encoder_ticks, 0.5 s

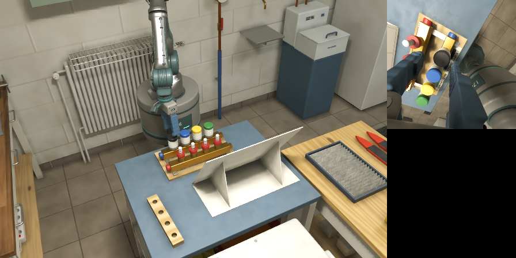R joints 20 9 133 0 38 -121, 373 -124 1028, 0 0 -100, -98 -20 0, 58. Torso joints 226. Base. Camera 1544 -451 1973, -73 28 -63, 39 92 -5
2272,2145,3567,2044,2476,674,58,226,0,0,2048

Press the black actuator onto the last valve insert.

2271,2060,3501,2047,2629,889,88,226,0,0,2048
